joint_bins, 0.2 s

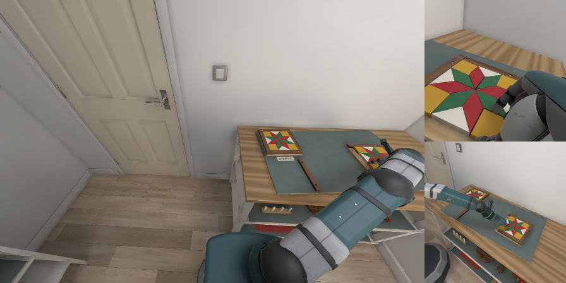R joints 58 64 45 26 41, 524 -680 65, 46 0 -89, 1 -100 0, 26, tips 15 19 125, 15 76 126, 6 43 74. Torso joints 546. Base. Camera 21 177 680, 71 4 -71, 6 -100 0

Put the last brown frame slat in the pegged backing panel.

122 99 176 109 128 54 128 130 127 128 124 127 128 128 127 128 128 128 128
